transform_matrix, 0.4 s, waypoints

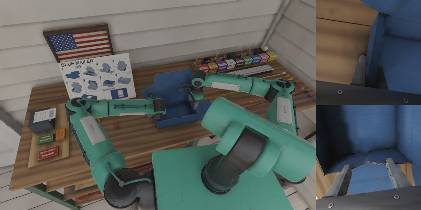R 582 -138 85, 2 -1 -100, 99 15 2, 63. L 566 103 21, 42 4 -91, 13 -99 1, 10. Base. Camera -65 179 893, 63 -10 -77, -13 -99 2
right matrix: -0.148 0.989 0.022 0.582 0.989 0.148 -0.015 -0.138 -0.018 0.019 -1.000 0.085; gripper: 0.063
left matrix: 0.900 0.130 0.417 0.566 0.124 -0.991 0.042 0.103 0.419 0.014 -0.908 0.021; gripper: 0.010
base: 0.000 0.000 0.000

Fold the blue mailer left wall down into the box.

right matrix: -0.149 0.989 0.025 0.581 0.989 0.149 -0.017 -0.141 -0.021 0.022 -1.000 0.063; gripper: 0.064
left matrix: 0.878 0.130 0.460 0.569 0.118 -0.992 0.053 0.105 0.463 0.008 -0.886 0.026; gripper: 0.009
base: 0.000 0.000 -0.001
